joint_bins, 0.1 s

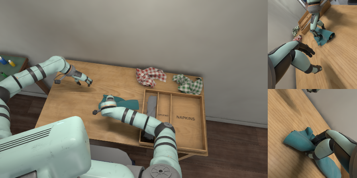R joints 46 18 -69 93 37 -91 101, 437 23 18, 0 0 -100, 99 14 0, 16, tips 13 25 104, 18 54 106, 4 54 105. L joints 58 53 -65 78 127 -65 -45, 507 186 99, 0 0 -100, -8 100 0, 40, tips 12 -13 105, 17 -65 105, 3 -66 105. Torso joints 310. Base. Camera 52 -138 985, 47 3 -88, 14 -99 3

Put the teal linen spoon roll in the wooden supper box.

128 128 128 128 128 128 128 49 128 129 128 128 127 128 128 128 128 128 128 128 128 128 128 128 125 128 128 128 128 128 128 128 128 128 128 128 128 128
